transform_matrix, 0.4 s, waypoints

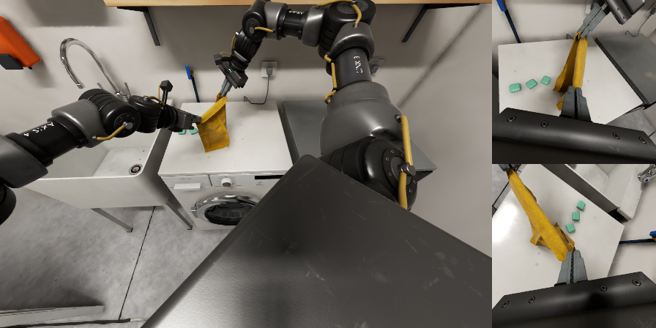R 623 -481 222, 42 27 -86, 91 -11 41, 2. L 577 -304 210, 20 -79 -59, -97 -24 0, 2. Camera 101 -56 585, 42 -45 -79, -74 -68 0
right matrix: -0.019 0.907 0.420 0.623 0.955 -0.108 0.275 -0.481 0.295 0.406 -0.865 0.222; gripper: 0.002
left matrix: 0.139 -0.971 0.196 0.577 -0.570 -0.240 -0.786 -0.304 0.810 -0.003 -0.587 0.210; gripper: 0.002

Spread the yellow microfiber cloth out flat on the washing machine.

right matrix: 0.067 0.794 0.604 0.658 0.952 -0.233 0.200 -0.499 0.300 0.562 -0.771 0.272; gripper: 0.000
left matrix: 0.159 -0.951 0.264 0.605 -0.505 -0.308 -0.807 -0.310 0.849 -0.005 -0.529 0.269; gripper: 0.000
